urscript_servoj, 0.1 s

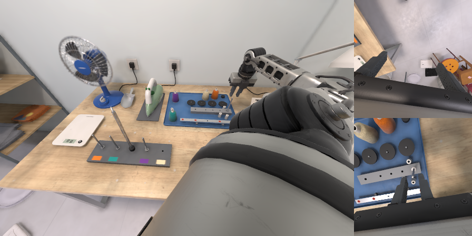R joints 117 118 -108 83 -106 85 21, 194 -698 150, 10 -14 -98, -81 -58 0, 25. L joints -18 128 29 93 126 -94 20, 400 366 396, 0 0 -100, 0 100 0, 110. Torso joints 445. Base. Head -51 45. Camera 91 -63 521, 44 -55 -71, -78 -63 0
servoj([2.0392, 2.0607, -1.8863, 1.4533, -1.8583, 1.4816, 0.3693]) # right
rq_move(198) # right
servoj([-0.3165, 2.2310, 0.5144, 1.6296, 2.2011, -1.6351, 0.3556]) # left
rq_move(0) # left
set_torso([0.445])
set_base([0.000, 0.000, 0.0000])
set_head([-0.8893, 0.7868])

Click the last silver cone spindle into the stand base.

servoj([2.0384, 2.0612, -1.9060, 1.4531, -1.8570, 1.4613, 0.3747]) # right
